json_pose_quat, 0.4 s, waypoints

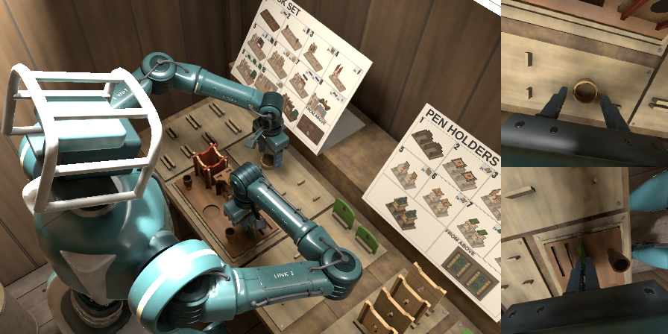R 340 -67 50, 0 0 -100, -99 10 0, 5. L 545 64 42, 0 0 -100, 11 99 0, 62. Base. Camera -95 -573 1191, 40 45 -80, 74 -67 -1
{"right": {"position": [0.340, -0.067, 0.050], "rotation": [0.001, -0.671, 0.742, 0.000], "gripper": 0.005}, "left": {"position": [0.545, 0.064, 0.042], "rotation": [0.001, -0.054, -0.999, 0.000], "gripper": 0.062}, "base": [0.000, 0.000, 0.000]}

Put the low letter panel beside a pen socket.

{"right": {"position": [0.340, -0.067, 0.042], "rotation": [-0.001, -0.670, 0.743, 0.003], "gripper": 0.000}, "left": {"rotation": [-0.001, -0.054, -0.999, 0.000]}, "base": [-0.001, 0.000, 0.000]}
